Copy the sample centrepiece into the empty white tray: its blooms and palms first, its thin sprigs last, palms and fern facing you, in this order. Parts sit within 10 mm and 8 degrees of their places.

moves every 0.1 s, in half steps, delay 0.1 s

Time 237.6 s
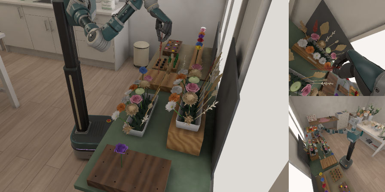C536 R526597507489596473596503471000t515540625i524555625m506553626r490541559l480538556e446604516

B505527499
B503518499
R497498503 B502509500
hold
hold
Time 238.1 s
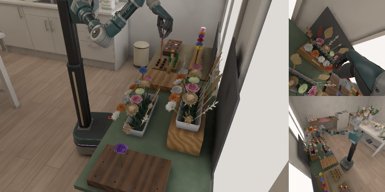C536 R527597517489596473596503471000t515540625i524555625m506553626r490541559l480538556e448604529

hold
hold
hold
hold
hold
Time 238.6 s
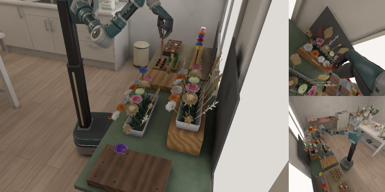C536 R528597517489596473596503471000t515540625i524555625m506553626r490541559l480538556e449604529

hold
R500490506
R504482510499500499500
R520486526499500496500
R535502541496500493500
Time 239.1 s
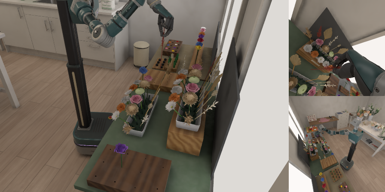C536 R529595518489596473596502471000t515540625i524555625m506553626r490541559l480538556e450603529

R551524560490500484500
R558540572485498479500
R558546587477498477500
R555540595473498481500
R546532606473498490500
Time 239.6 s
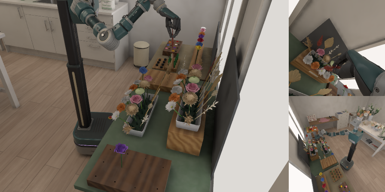C536 R541602532502593463595487472000t515540625i524555625m506553626r490541559l480538556e455609535

R538532609475498500500
R528542605477498506500
R519560596480498511500
R511580579482500515500
R504594564483500520500
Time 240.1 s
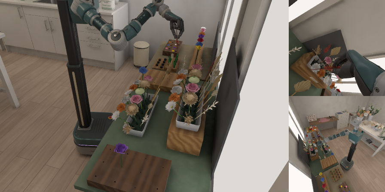C536 R551612557503583444596481478000t515540625i524555625m506553626r490541559l480538556e466616548

R496604541487500524500e505528528
R487606524490498530500e498524518
R480602506493498535500
R477596494496498538500
R473592484498496538500
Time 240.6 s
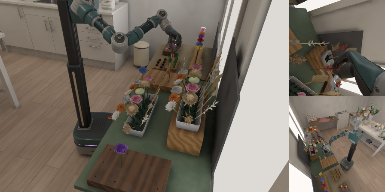C536 R549640565483574435598505480000t515540625i524555625m506553626r490541559l480538556e467622555

R470588479501496535500
R469578477501496527500
R472562477500498517500
R479542484
R487526490500500503500
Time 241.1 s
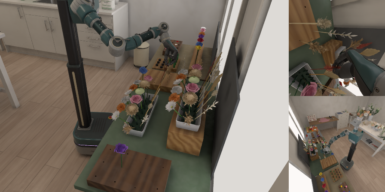C536 R541659559467567434594528482000t515540625i524555625m506553626r490541559l480538556e463628555

R493512499
R496504501
hold
hold
R501504499503502503500
R503510494503504506500
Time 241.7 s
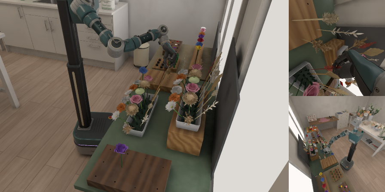C536 R540662559467567434594529482000t515540625i524555625m506553626r490541559l480538556e462629554

R503510497501504504500
hold
R497498503
hold
hold
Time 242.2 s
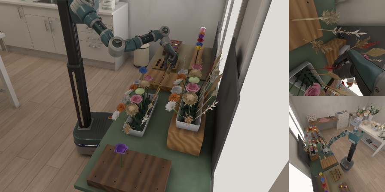C536 R541664558464567436593532481000t515540625i524555625m506553626r490541559l480538556e463629555

R497498503499500501500
R497498503499502501500
R497498503499502501500
hold
hold
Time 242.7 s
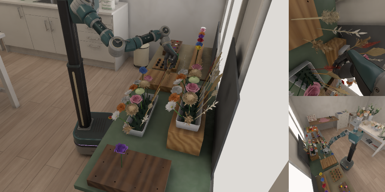C536 R541663558463567435592532480000t515540625i524555625m506553626r490541559l480538556e463629555

R496502504
R496504504
R494504503
R494502500
R494504497
R496506493
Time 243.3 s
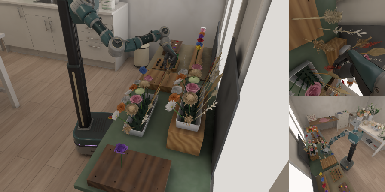C536 R540664558463566435592532480000t515540625i524555625m506553626r490541559l480538556e462629555

R494512491
R490516490
R487522490
R484524490
R484526493
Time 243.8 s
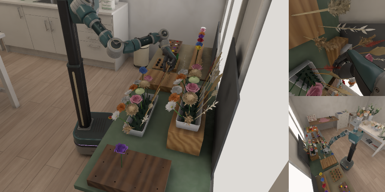C536 R539668555463566435592532479000t515540625i524555625m506553626r490541559l480538556e460630554

R487522496
R496520501497500503500
R503516509494500506500
hold
hold
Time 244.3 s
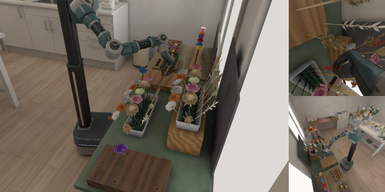C536 R537674554461565434592534479000t515540625i524555625m506553626r490541559l480538556e459632554

R497498500
hold
hold
Rt500506498i499497499m500497498l500500501
Rt501500500i500499500m500499500l500500501
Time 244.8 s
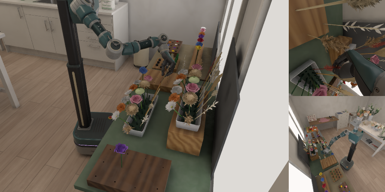C536 R537674554461564434592534479000t515540625i524555625m506553626r490541559l480538556e459632555

Rt500499500i500501500m500501500l501500500
Rt500499500i500502500m500502500l501500500
Rt500498500i500503500m500502500
Rt500498500i500503500m500503500
Rt500492500i500508500m500508500r500500502l500500501
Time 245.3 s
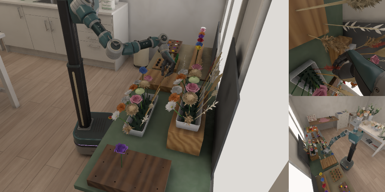C536 R537674554461564434592534479004t516538625i524558625m506556626r490541559l480538556e459632555

Ri500506500r500500504l499501502
Rt500495499i500503500l499501503
Rr499500503l500500502
Ri500499500
Rm500500499r500500502l500500501
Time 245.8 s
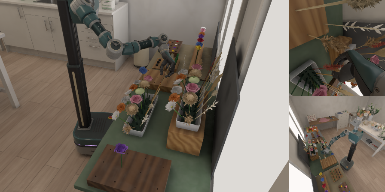C536 R537674554461564434592534479018t515530624i524564625m506564626r490541563l479539559e459632555

R500494506r500500502
R506488514
R513476527
R520462543r500499501e534482523
R524456547
R521460541503502497500
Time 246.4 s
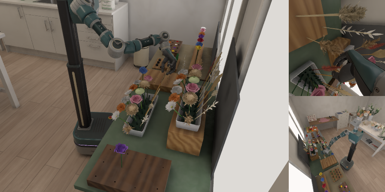C536 R539671558461564434592534479018t516530624i524563625m506564625r490541565l478539560e463631558

R513470530509502494500
R507474518517504489500
R504478516523506483500
R506478514528508480500
R504480516530510479500
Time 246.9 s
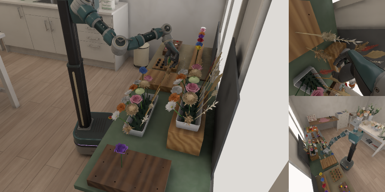C536 R544663566464573442593529480018t516530624i524563625m506564625r490540566l478539560e466629560

R503478514531510478500
R501480516531508478500
R501480516531508478500
R500480517531508478500
R497482517533508479500
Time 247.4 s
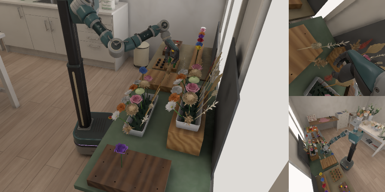C536 R546659570475590464596518479018t516530624i524563625m506564625r490540566l478539560e461632556

R490488516531508480500
R484494513530508479500
R484502513526508480500
R489506511523506483500
R496510510517504489500
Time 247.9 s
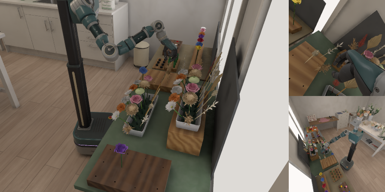C536 R545657575493600494597506474018t516530624i524563625m506564625r490540566l478539560e453637553

R501514507511504494500
R503512506506502497500
hold
R497500503
hold
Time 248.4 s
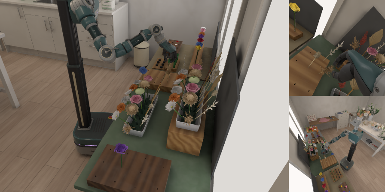C536 R545660576498600503596503472018t516530624i524563625m506564625r490540566l478539560e449640554

hold
R501506504t499496500i500504500m500503500
R506518506t499491500i500509500m500509500
R506540509t500486500i500514500m500514500
R504556507t500485500i500515500m500515500
